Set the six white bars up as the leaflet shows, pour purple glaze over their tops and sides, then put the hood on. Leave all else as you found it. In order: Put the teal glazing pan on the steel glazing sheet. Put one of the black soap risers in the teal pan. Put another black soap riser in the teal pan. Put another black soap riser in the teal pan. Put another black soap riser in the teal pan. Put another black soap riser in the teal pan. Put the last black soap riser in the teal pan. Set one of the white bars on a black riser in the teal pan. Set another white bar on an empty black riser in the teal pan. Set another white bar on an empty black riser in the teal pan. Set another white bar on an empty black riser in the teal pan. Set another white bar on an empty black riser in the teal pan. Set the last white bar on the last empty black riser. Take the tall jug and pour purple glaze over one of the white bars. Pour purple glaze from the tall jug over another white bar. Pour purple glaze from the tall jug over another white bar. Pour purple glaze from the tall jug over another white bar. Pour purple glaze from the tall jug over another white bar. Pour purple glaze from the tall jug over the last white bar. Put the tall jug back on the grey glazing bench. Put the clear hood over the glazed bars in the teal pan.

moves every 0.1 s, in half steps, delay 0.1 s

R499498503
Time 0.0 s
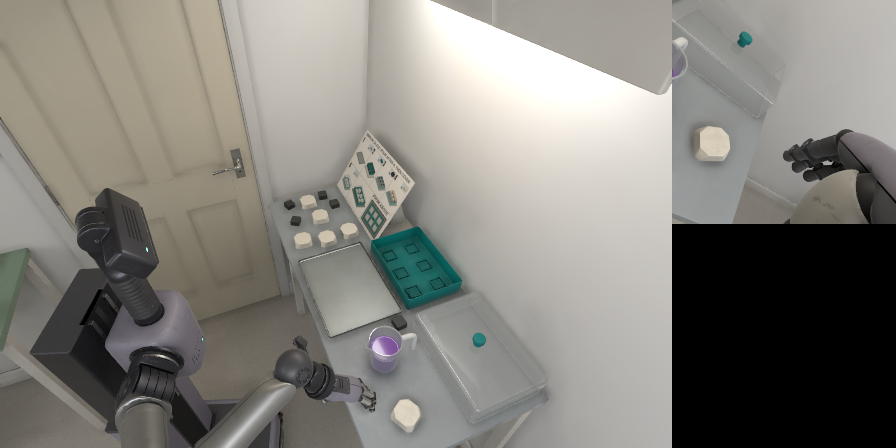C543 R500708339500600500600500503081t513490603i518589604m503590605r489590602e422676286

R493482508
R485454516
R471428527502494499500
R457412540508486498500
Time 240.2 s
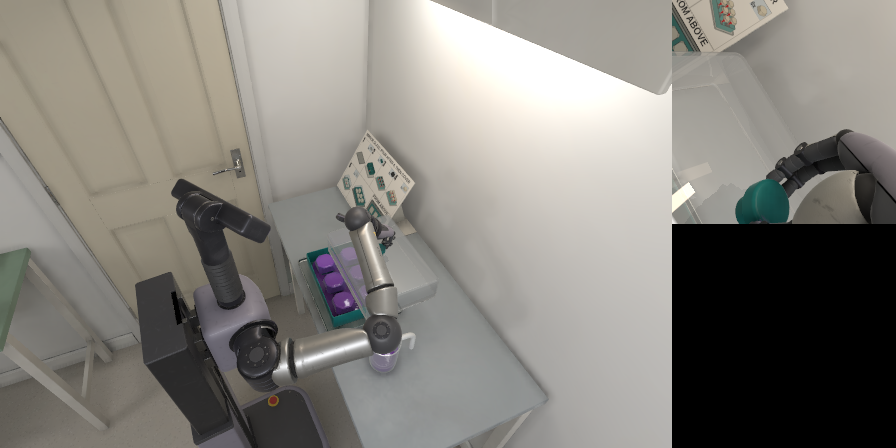C543 R526709454501600501582499557028t512517605i520557606m505557605r491536547e520691370

R397530549e483504566
R406548545e483514561
R422562537501502502500e486524551
R443572525e492532535
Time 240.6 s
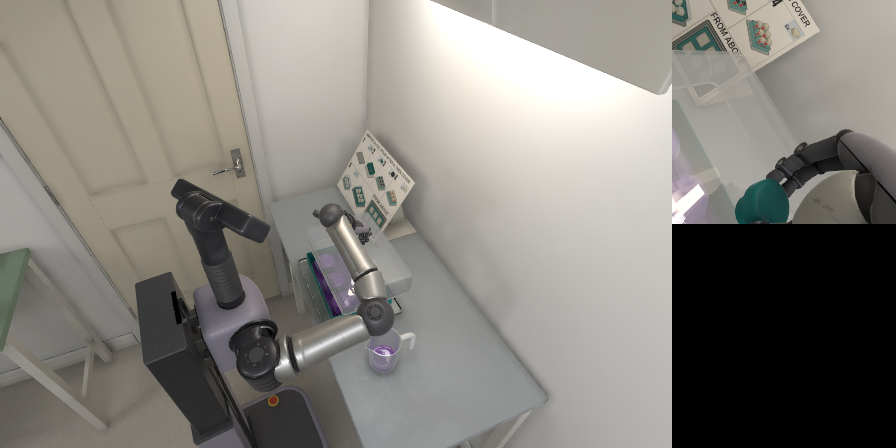C543 R509713462501600500582499557028t512517605i520557606m505557605r491536547e517691380

R467564514
R483542506
hold
hold
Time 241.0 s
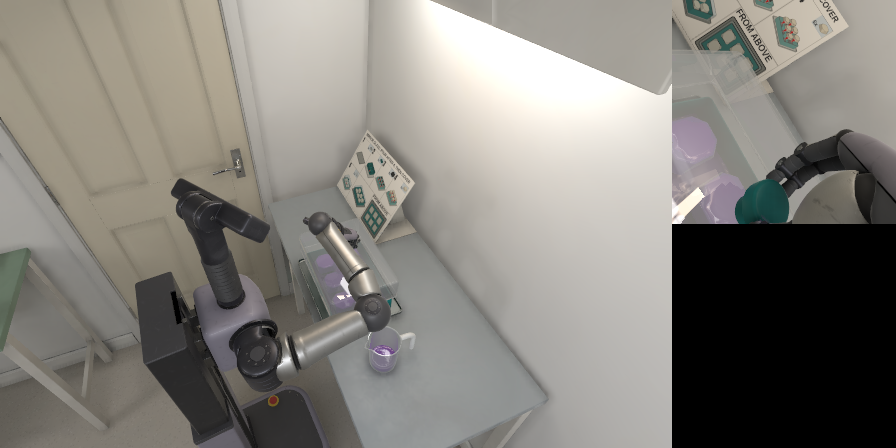C543 R502724465500600501583500556028t512517605i520557606m505557605r491536547e516695385

hold
hold
hold
hold
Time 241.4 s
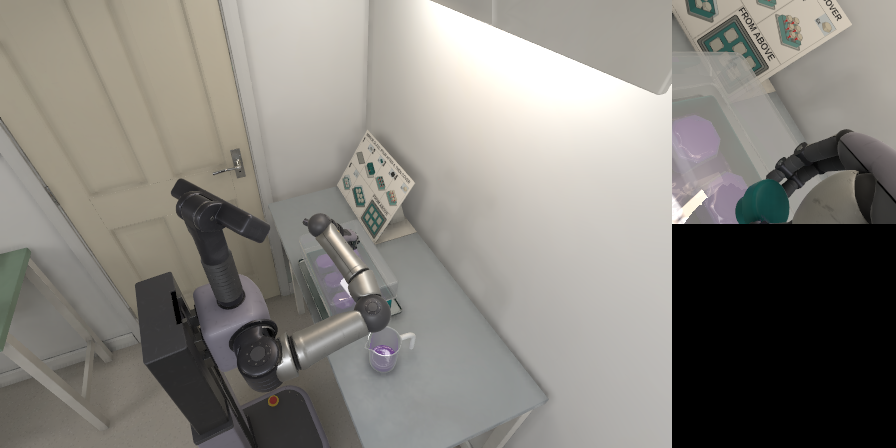C543 R502725465500600501583500556028t512517605i520557606m505557605r491536547e516696385

R499498498
hold
R499498498
hold
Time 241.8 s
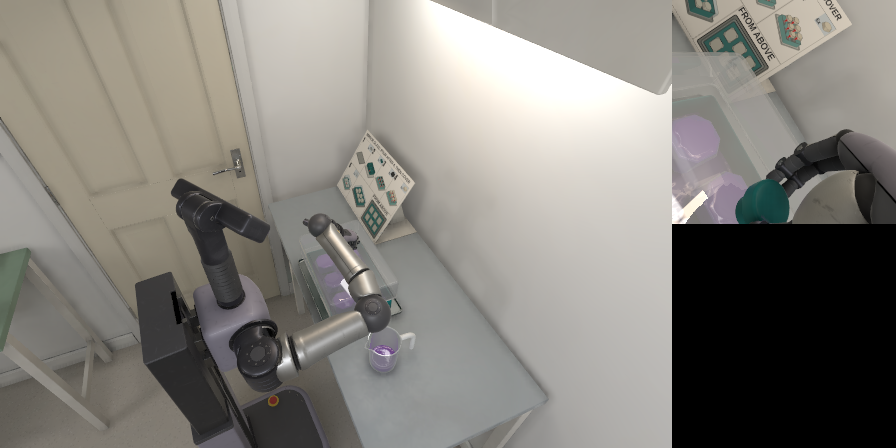C543 R502725465500600501583500556028t512517605i520557606m505557605r491536547e516696385

hold
R498498501499500498500t502515497m501494498
R498502501
R498506501
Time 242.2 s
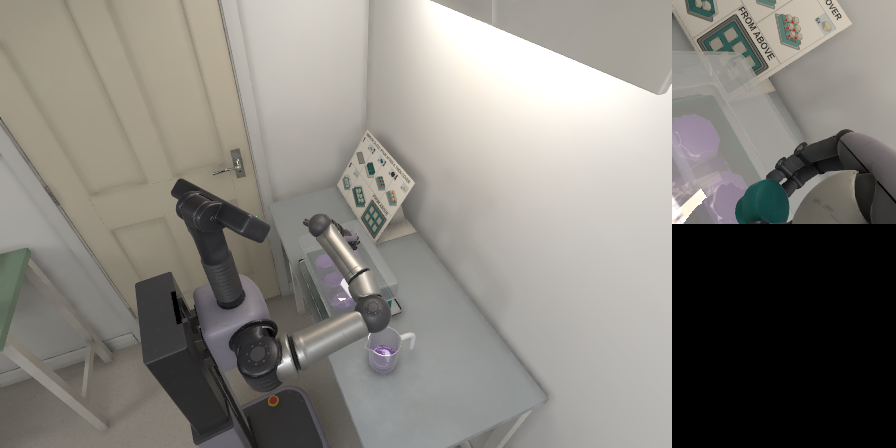C543 R502725465500600501583500556028t512517605i520557606m505557605r491536547e516696385

R498510501
R497512499
R497512499
R497512499
